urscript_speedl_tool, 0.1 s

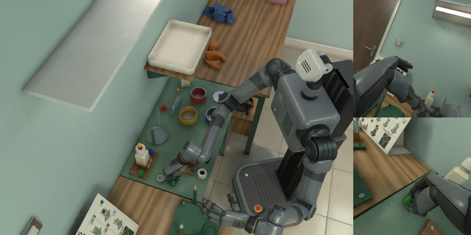R -65 1539 720, 4 97 -23, -100 2 -9, 6, tips 15 30 123, 25 62 125, 6 44 71, -13 40 63. L 119 1226 492, -48 31 82, 86 36 37, 96, tips 17 13 122, 29 -106 124, 6 -107 125, -18 -107 121. Base. Camera 1564, -2 81 58, 100 3 0

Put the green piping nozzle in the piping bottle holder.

speedl(in_tool([0.000, 0.000, 0.000, 0.00, 0.00, 0.00]), a=5) # right
rq_move(255) # right
set_thumb([0.000, 0.000, 0.000]) # right
set_index([0.000, 0.000, 0.000]) # right
set_middle([0.000, 0.000, -0.016]) # right
set_ring([0.000, 0.000, -0.016]) # right
speedl(in_tool([0.000, 0.000, 0.000, 0.00, 0.00, 0.00]), a=5) # left
rq_move(0) # left
set_thumb([0.000, 0.000, 0.000]) # left
set_index([0.000, 0.000, 0.000]) # left
set_middle([0.000, 0.000, 0.000]) # left
set_ring([0.000, 0.000, 0.000]) # left
set_base([0.000, 0.000, 0.00])
